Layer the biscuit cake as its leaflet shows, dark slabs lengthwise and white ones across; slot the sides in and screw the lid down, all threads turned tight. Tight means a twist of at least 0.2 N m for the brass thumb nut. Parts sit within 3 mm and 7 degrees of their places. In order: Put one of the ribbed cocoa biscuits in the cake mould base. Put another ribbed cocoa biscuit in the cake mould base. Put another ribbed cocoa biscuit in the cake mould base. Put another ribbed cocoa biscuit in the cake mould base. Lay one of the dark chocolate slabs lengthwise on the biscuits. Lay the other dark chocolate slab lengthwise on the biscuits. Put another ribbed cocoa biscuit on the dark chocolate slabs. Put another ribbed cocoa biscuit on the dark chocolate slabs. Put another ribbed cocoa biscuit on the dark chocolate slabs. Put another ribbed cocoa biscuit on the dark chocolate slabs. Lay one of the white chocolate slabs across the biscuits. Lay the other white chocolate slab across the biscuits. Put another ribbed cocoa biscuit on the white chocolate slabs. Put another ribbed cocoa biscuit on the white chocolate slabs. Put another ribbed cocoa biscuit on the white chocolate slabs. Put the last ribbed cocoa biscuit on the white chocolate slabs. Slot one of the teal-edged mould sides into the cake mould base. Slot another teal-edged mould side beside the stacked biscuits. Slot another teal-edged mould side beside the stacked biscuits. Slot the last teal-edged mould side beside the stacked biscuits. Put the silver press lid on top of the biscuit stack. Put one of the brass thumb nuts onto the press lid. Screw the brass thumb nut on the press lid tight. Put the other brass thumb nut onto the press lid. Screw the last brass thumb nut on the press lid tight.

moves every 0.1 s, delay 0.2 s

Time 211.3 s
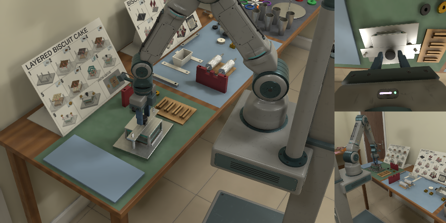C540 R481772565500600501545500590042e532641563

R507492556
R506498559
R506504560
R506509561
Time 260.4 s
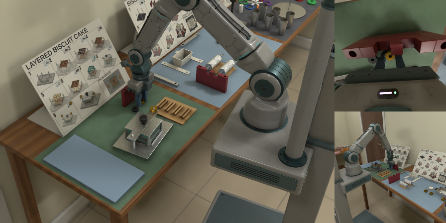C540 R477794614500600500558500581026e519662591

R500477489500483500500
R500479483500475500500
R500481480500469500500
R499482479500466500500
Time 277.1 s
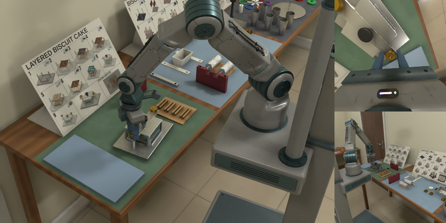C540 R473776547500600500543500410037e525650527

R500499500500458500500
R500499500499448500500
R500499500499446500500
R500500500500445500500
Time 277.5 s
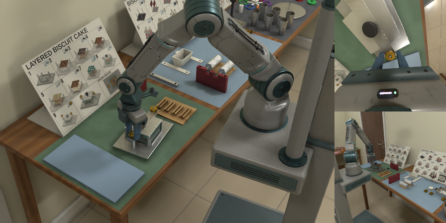C540 R473777547500600501568500427037e525649530

R500500500500445500500
R500500500500445500500
R500500501500446500500
R500500500500446500500
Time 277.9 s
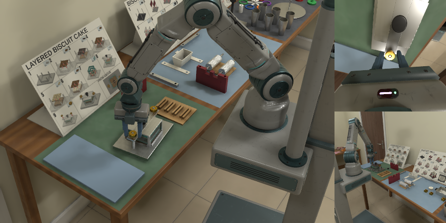C540 R473776547500600500600500496037e525647538

R500500500500446500500
R500500500500445500500
R500500500500445500500
R500499500500446500500
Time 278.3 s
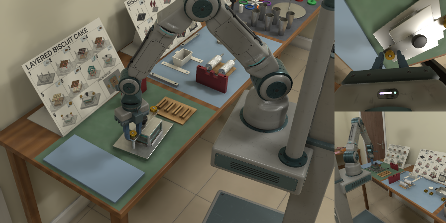C540 R473777547500600500574500568037e524646546

R500499500500446500500
R501500501500446500500
R501500500500445499500
R500500500500445499500
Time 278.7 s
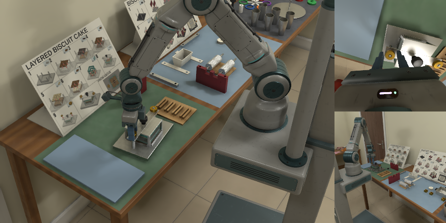C540 R472776547500600500504500600037e524646554

R500500500500446500500
R500500501500446500500
R500500500500446500500
R500500500500445500500
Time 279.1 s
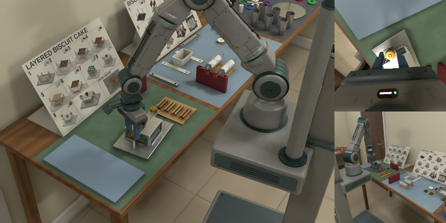C540 R473776547500600500432500573037e523647563

R500500500500445500500
R500500500500446500500
R500500500500446500500
R500500500500445500500
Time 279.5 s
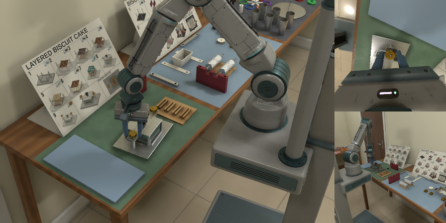C540 R473776547500600501400500504037e523650571

R500500501500445500500
R500500500500446500500e498513526
R500500500500450500500
R500500500500467500500
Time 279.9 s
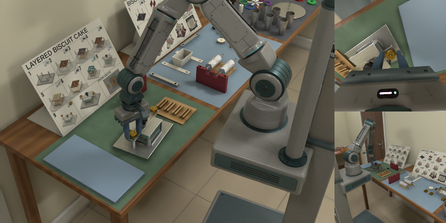C540 R473776547500600501427500432037e522653580

hold
hold
R500500500499500500473
hold
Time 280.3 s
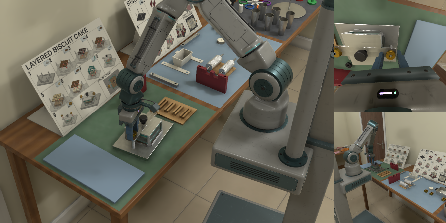C540 R473776547500600501467501406037e522657586

hold
R501500501
R501500501500504500500
R501500501500522500500
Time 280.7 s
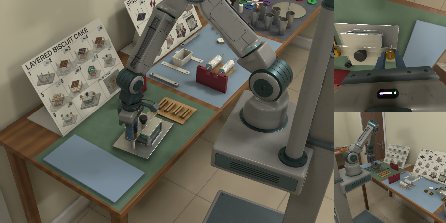C540 R472776547500600500467500405026e522657587

R501500501500542500500
R501500501500553499500
R501500501500556499500
R501500501500556499500
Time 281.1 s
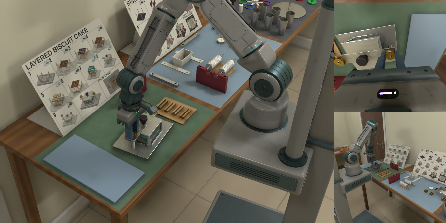C540 R472776547500600500442499419026e522655583

R501500501501556500500
R501500501501556500500
R501500501500555499500
R501500501500555499500
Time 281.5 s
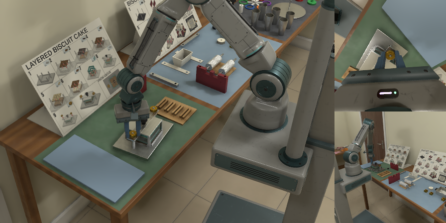C540 R472776547500600499403500474026e523651575

R501500501500555499500
R501500501501555499500
R501501501500555500500
R501501501500555500500
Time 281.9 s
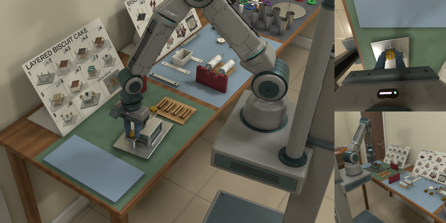C540 R472776547500600500419500559026e523648566

R501501501500555500500
R501501501500555499500
R501501501500555499500
R501501501500555499500
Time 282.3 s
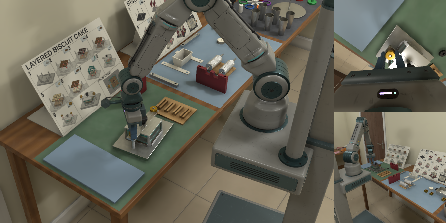C540 R472776547499600500484500599026e524647557

R501501501500555500500
R501501501500555500500
R501501501500555499500
R501501501500555499500
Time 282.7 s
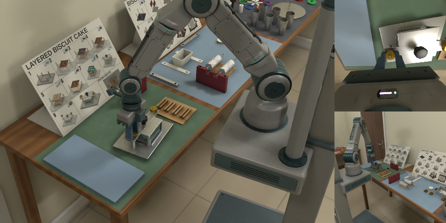C540 R472776547500600500559500581026e524646549

R501501501500555500500
R501501501500554500500
R501501501500554500500
R501501501501555499500
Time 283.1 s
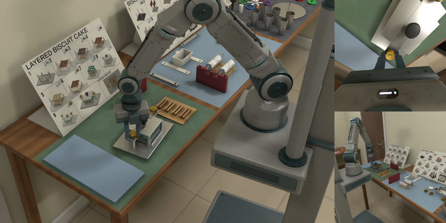C540 R472777547500600500599500515026e524647541

R501501501501555499500
R501501501500555500500
R501501501500551500500
R501501501500533500500
